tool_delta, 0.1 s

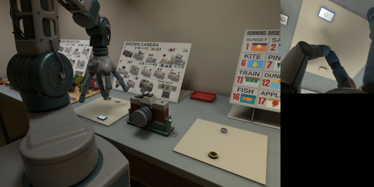R -154 261 705, 0 100 -1, -57 1 82, 0, tips 0 -7 157, 97 0 156, 0 7 158, -99 0 155. Base. Camera 350, -1 35 94, 100 3 0

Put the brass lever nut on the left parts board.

R505519530499499518500t500522485i501500500m500465473r500500500 B500500500
